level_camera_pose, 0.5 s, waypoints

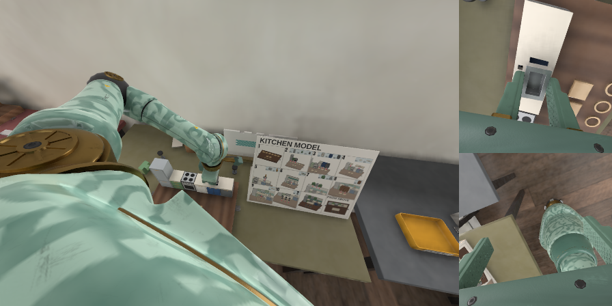R 507 365 -129, 0 100 0, -31 0 -95, 110. L -63 527 308, -6 99 11, -17 10 -98, 28. Base. Head 39 50. Camera 668, 0 77 64, 100 0 0
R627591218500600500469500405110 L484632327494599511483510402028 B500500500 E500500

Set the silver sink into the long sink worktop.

L485634327496599511483511402020
